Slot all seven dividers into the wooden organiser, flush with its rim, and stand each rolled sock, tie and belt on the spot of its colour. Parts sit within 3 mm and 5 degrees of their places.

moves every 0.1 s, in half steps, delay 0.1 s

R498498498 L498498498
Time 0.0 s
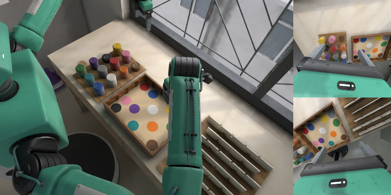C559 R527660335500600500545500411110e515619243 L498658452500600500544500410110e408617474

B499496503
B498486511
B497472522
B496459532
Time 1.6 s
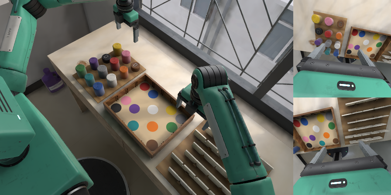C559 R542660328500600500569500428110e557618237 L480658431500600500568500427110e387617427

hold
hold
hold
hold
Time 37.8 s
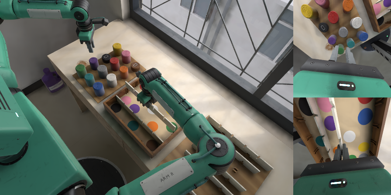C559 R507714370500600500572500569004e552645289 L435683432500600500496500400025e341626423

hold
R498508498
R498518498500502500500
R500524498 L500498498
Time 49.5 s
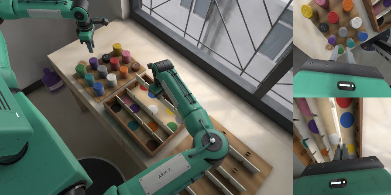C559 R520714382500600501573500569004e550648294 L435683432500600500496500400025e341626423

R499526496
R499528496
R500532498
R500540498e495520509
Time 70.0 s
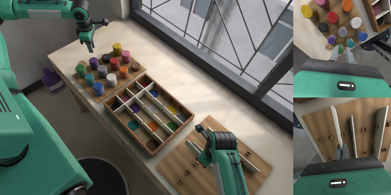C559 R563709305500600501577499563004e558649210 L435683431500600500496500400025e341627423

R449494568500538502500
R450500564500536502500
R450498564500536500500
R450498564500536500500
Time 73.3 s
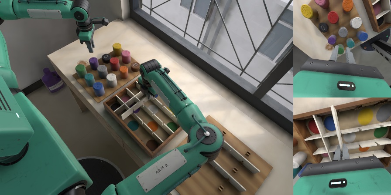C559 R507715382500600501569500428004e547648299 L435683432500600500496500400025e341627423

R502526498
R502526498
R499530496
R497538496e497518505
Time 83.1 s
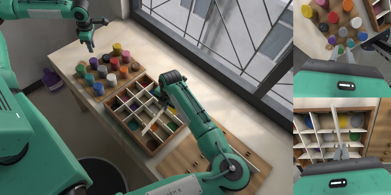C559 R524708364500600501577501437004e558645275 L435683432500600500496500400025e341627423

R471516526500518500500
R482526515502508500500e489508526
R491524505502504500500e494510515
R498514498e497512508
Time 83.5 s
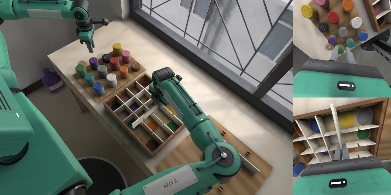C559 R519712370500600501569500428004e555646283 L435683432500600500496500400025e341627423

R500506498e499508504
hold
hold
hold
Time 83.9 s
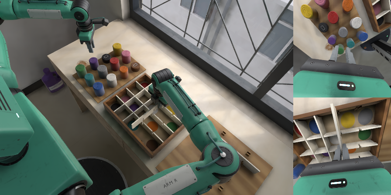C559 R519714370500600501569501428004e555648284 L435683432500600500496500400025e341627423

hold
hold
R501498496
hold
R501498496
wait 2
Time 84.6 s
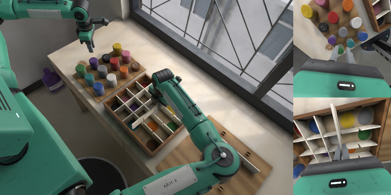C559 R519714370500600501569501428004e555648284 L435683432500600500496500400025e341627423

hold
R500510498
R500520498
R499524496498500500500
R500524498
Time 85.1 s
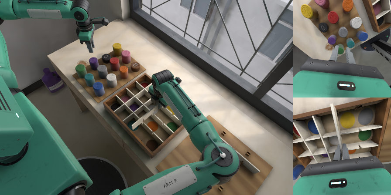C559 R519716370500600501569501428004e555649284 L435683432500600500496500400025e341627423

R498528498
R499532496
R502540498
R500544498e497518506
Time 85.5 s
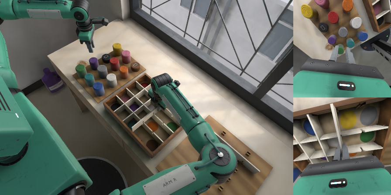C559 R519723369500600500569500428004e555653285 L434683432500600500496500400025e341627423

R500536498
R500522498
hold
R502502498
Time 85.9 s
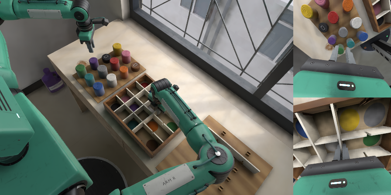C559 R519731370500600500569500428004e554656285 L435683432500600500496500400025e341627423

hold
hold
R500502498500500500520
hold
hold
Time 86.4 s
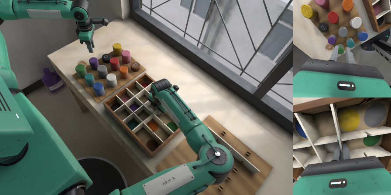C559 R519731370500600500569500428019e554656285 L435683432500600500496500400025e341627423

hold
R499488496
R500476498
R500454498
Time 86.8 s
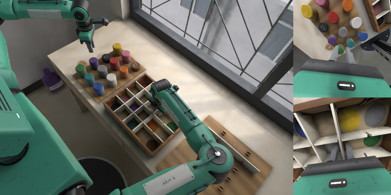C559 R519730369500600500569500428024e554656285 L435683432500600500496500400025e341627423

R500426498
R509408495
R520404487500498500500e507450479
R537422477500488500500
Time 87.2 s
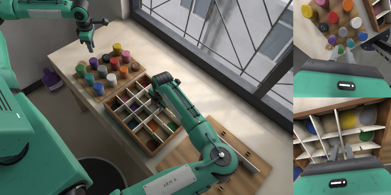C559 R520716369500600500569500428024e555649284 L435683432500600500496500400025e341627423

R552450468500474500500
R562478465500466500500
R566490465500462500500
R563496463500462500500
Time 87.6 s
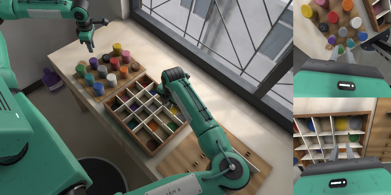C559 R530705364500600501580500440024e558644274 L435683432500600500496500400025e341627423

R561500463500464500500e512502458
R560500465500464500503e510498458
R560498467500462500500
R560498465500462498500
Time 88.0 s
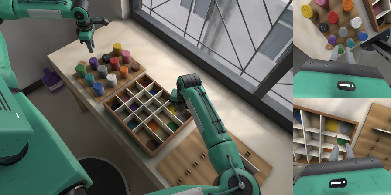C559 R543704356500600501594501465024e561644264 L435683432500600500496500400025e341627423

R560498465500464498500
R560498465500464500500
R558498468500462500500
R558500468500462500500
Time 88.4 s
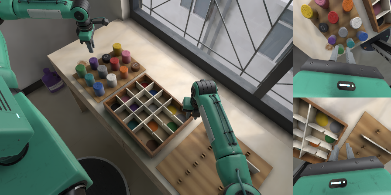C559 R557704349500600501600500492025e563645255 L435683432500600500496500400025e341627423

R558500468500464500500e503500475
R560500465500464498500
R560498465500462498500
R560498465500462500500
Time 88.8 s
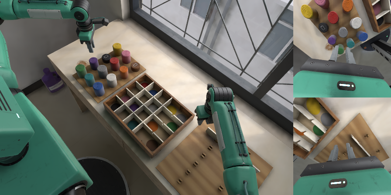C559 R570704342500600501598500520027e563646249 L435683432500600500496500400025e341627423

R560498465500464500500
R560498465500464500500
R562498465502462500500e499498482
R560498467502464498500
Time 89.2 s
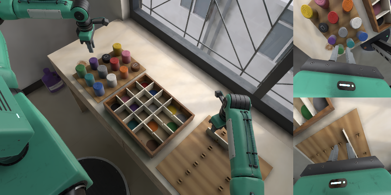C559 R583704335500600500588500547027e563647243 L435683432500600500496500400025e341627423

R554498470500470498500
R545504474500476498500
R533516479500484500500
R520520487500490500500
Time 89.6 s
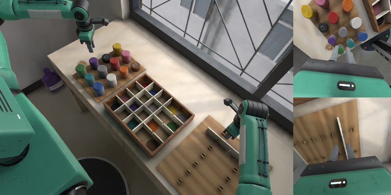C559 R595705328500600501575499566027e563648240 L435683432500600500496500400025e341627423

R507518493
R500510498
hold
hold
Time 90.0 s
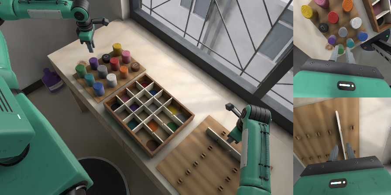C559 R598709327500600501572499569027e563650239 L435683432500600500496500400025e341627423

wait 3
R498500500
hold
R498498498
hold
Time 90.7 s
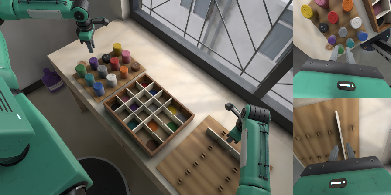C559 R598709327500600501572499569027e563650239 L435683432500600500496500400025e341627423

hold
R498508498
R498520498
R498538498
R497552496
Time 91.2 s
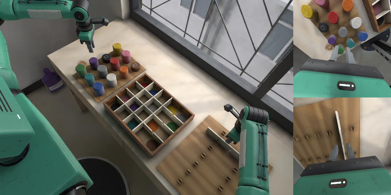C559 R597712327500600501572499569027e563651239 L435683432500600500496500400025e341627423

R497554496e501516510
R500548498500502500500
R498544498
R497542496
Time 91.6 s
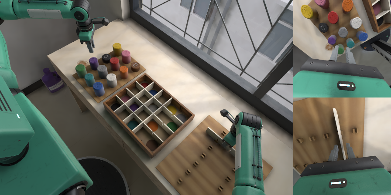C559 R597724327500600501573500569027e564654240 L435683432500600500496500400025e341627423

R500528498
R500516498
hold
hold
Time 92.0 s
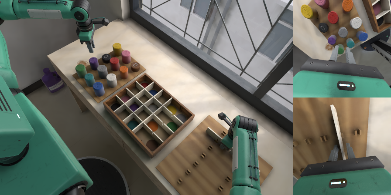C559 R597730327500600501573500569027e563658241 L435683432500600500496500400025e341627423

R500498498500500500472
hold
hold
hold
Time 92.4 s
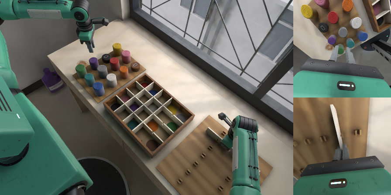C559 R597730327500600501573500569004e563658241 L435683432500600500496500400025e341627423

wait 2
R498484498
R498466498
R498440500
R496418501
